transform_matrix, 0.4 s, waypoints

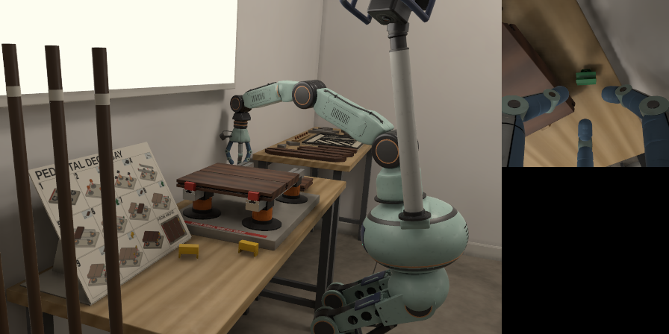R 607 -241 79, 1 1 -100, 45 -89 0, 44, tips 0 -30 147, 26 15 147, -26 15 147. Base. Camera -100 1584 499, 33 -92 -22, -94 -34 5
matrix: 0.892 0.452 0.007 0.607 0.452 -0.892 0.008 -0.241 0.010 -0.004 -1.000 0.079; gripper: 0.044; thumb: 0.000 -0.030 0.147; index: 0.026 0.015 0.147; middle: -0.026 0.015 0.147
base: 0.000 0.000 0.000

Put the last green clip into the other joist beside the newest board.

matrix: 0.865 0.497 -0.065 0.610 0.501 -0.858 0.110 -0.243 -0.001 -0.128 -0.992 0.028; gripper: 0.043; thumb: 0.000 -0.029 0.147; middle: -0.025 0.015 0.147
